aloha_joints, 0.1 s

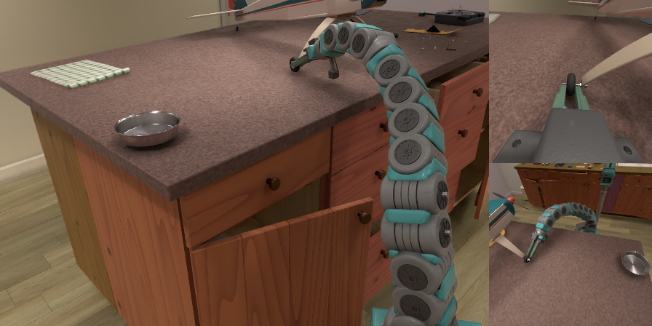R joints 25 6 21 9 -29 17 -16, 411 -656 949, 59 -66 -47, -75 -67 -1, 17. Torso joints 207. Camera 226 734 1308, 24 -86 -46, -97 -24 -5
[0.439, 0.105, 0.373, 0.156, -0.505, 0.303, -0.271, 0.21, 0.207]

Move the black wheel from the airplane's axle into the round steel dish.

[0.431, 0.106, 0.374, 0.155, -0.495, 0.305, -0.276, 0.00, 0.207]
